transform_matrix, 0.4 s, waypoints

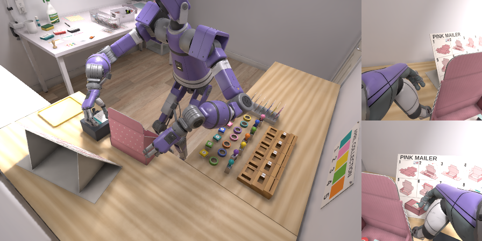R 592 5 159, -5 53 -85, 99 15 3, 47, tips 15 16 124, 24 78 125, 6 78 125, -10 40 66. L 550 280 157, 11 -53 -84, -99 -16 -3, 47, tips 15 -16 124, 24 -78 126, 7 -78 125, -10 -40 66. Base. Camera 932 670 838, -60 -41 -69, -63 77 9
right matrix: -0.144 0.988 -0.051 0.592 0.833 0.149 0.532 0.005 0.534 0.034 -0.845 0.159; gripper: 0.047; thumb: 0.015 0.016 0.124; index: 0.024 0.078 0.125; middle: 0.006 0.078 0.125; ring: -0.010 0.040 0.066
left matrix: 0.124 -0.986 0.111 0.550 -0.835 -0.165 -0.525 0.280 0.536 -0.028 -0.844 0.157; gripper: 0.047; thumb: 0.015 -0.016 0.124; index: 0.024 -0.078 0.126; middle: 0.007 -0.078 0.125; ring: -0.010 -0.040 0.066
base: 0.000 0.000 0.000

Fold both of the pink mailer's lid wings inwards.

right matrix: -0.134 0.988 -0.082 0.572 0.703 0.153 0.695 0.027 0.698 0.036 -0.715 0.157; gripper: 0.048; ring: -0.010 0.041 0.065
left matrix: 0.093 -0.987 0.131 0.536 -0.706 -0.158 -0.690 0.251 0.702 -0.028 -0.712 0.157; thumb: 0.015 -0.015 0.124; index: 0.024 -0.078 0.125; middle: 0.007 -0.077 0.125; ring: -0.010 -0.041 0.065
